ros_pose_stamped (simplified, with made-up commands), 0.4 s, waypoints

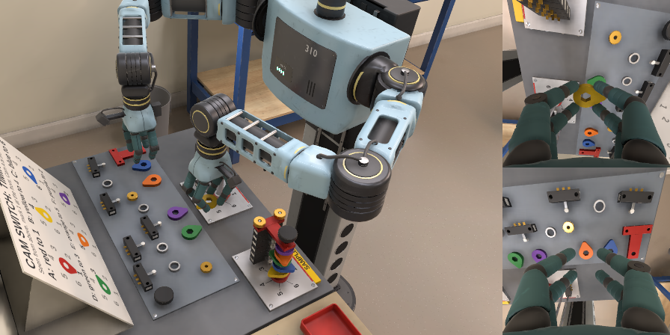R 445 -152 115, -1 1 -100, -17 -99 -1, 29, tips 19 -22 131, 19 23 131, -19 22 131, -19 -22 131. L 401 69 117, 1 0 -100, 100 1 1, 19, tips 19 18 130, 19 -18 130, -19 -18 131, -19 17 131. Camera 853 699 887, -50 -56 -65, -79 60 9
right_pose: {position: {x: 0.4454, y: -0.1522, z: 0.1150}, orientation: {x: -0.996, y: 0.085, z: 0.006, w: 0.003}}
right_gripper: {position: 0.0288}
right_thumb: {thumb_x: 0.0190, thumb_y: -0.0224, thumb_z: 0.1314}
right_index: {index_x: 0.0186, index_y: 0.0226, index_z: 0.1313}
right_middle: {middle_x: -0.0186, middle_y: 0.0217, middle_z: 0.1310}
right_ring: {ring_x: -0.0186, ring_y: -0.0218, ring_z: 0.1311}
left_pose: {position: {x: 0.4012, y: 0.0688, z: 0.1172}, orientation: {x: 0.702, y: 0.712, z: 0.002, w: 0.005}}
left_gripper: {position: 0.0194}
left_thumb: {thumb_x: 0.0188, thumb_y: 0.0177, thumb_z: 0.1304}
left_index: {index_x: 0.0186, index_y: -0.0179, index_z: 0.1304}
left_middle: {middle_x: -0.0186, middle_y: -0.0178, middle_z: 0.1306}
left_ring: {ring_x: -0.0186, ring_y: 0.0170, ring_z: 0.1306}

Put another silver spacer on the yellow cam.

right_pose: {position: {x: 0.5006, y: -0.1895, z: 0.0539}, orientation: {x: -0.993, y: 0.119, z: -0.004, w: 0.000}}
right_thumb: {thumb_x: 0.0190, thumb_y: -0.0223, thumb_z: 0.1314}
right_index: {index_x: 0.0186, index_y: 0.0225, index_z: 0.1312}
right_middle: {middle_x: -0.0186, middle_y: 0.0217, middle_z: 0.1309}
left_pose: {position: {x: 0.3262, y: 0.0036, z: 0.1709}, orientation: {x: 0.732, y: 0.682, z: 0.001, w: -0.001}}
left_gripper: {position: 0.0048}
left_thumb: {thumb_x: 0.0186, thumb_y: 0.0159, thumb_z: 0.1305}
left_index: {index_x: 0.0186, index_y: -0.0136, index_z: 0.1294}
left_middle: {middle_x: -0.0186, middle_y: -0.0134, middle_z: 0.1293}
left_ring: {ring_x: -0.0186, ring_y: 0.0121, ring_z: 0.1295}
